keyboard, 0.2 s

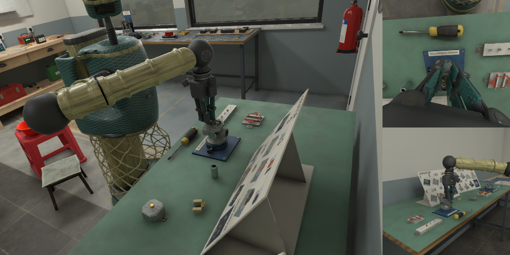R -3 453 821, 0 100 0, 76 1 65, 14. Camera 574, -7 51 86, 99 13 0

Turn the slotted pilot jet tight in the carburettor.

> z6
